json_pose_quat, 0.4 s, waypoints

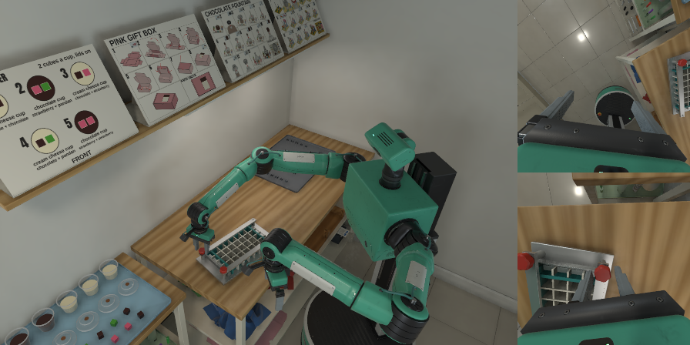R 766 -176 75, 0 0 -100, 77 -64 0, 40. L 587 275 320, 0 0 -100, 0 -100 0, 110. Base. Camera 841 994 1329, -21 -78 -59, -97 25 2
{"right": {"position": [0.766, -0.176, 0.075], "rotation": [0.001, 0.907, 0.422, 0.002], "gripper": 0.040}, "left": {"position": [0.587, 0.275, 0.320], "rotation": [0.000, 1.000, 0.000, -0.001], "gripper": 0.110}, "base": [0.000, 0.000, 0.000]}

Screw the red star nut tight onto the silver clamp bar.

{"right": {"position": [0.765, -0.175, 0.075], "rotation": [0.001, 0.835, 0.550, 0.001]}, "left": {"position": [0.587, 0.274, 0.319]}}
